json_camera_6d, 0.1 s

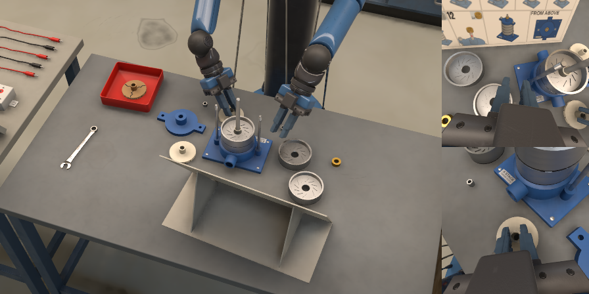R 31 -113 1852, 41 86 29, -78 50 -37, 18. L 162 -45 1680, -41 85 32, -76 -52 40, 21. Base. Camera 1426, -1 -61 -79
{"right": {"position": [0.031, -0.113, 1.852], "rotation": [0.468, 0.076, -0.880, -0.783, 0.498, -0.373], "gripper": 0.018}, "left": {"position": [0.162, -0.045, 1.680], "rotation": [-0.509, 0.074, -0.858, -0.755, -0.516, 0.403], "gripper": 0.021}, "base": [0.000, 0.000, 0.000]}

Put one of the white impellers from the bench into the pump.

{"right": {"position": [0.031, -0.113, 1.852], "rotation": [0.468, 0.077, -0.880, -0.784, 0.497, -0.373], "gripper": 0.000}, "left": {"position": [0.190, -0.003, 1.669], "rotation": [-0.461, 0.103, -0.881, -0.805, -0.467, 0.366], "gripper": 0.021}, "base": [0.000, 0.000, 0.000]}
